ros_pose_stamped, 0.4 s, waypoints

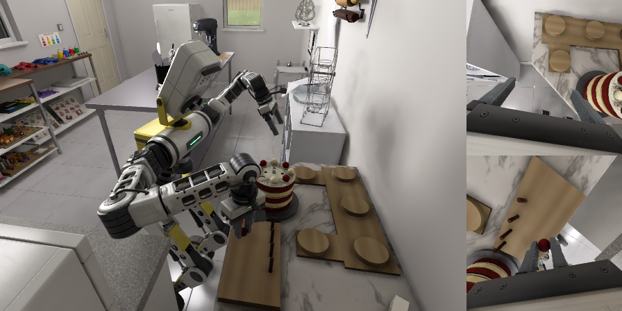R 429 -280 127, 0 0 -100, -50 -87 0, 23. L 374 261 198, 50 5 -87, 9 -100 0, 110. Base. Camera 602 -732 676, -35 77 -53, 91 41 0
right_pose: {position: {x: 0.4286, y: -0.2804, z: 0.1271}, orientation: {x: 0.966, y: -0.259, z: 0.001, w: 0.002}}
right_gripper: {position: 0.0234}
left_pose: {position: {x: 0.3737, y: 0.2609, z: 0.1980}, orientation: {x: -0.965, y: -0.043, z: -0.259, w: 0.012}}
left_gripper: {position: 0.1100}
base: {forward: 0.0000, left: 0.0000, turn_left: 0.000}

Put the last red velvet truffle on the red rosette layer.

right_pose: {position: {x: 0.4154, y: -0.1527, z: 0.1983}, orientation: {x: 0.966, y: -0.259, z: 0.000, w: 0.001}}
right_gripper: {position: 0.0224}
left_pose: {position: {x: 0.3737, y: 0.2609, z: 0.1982}, orientation: {x: -0.965, y: -0.043, z: -0.259, w: 0.012}}
base: {forward: 0.0000, left: -0.0001, turn_left: 0.000}
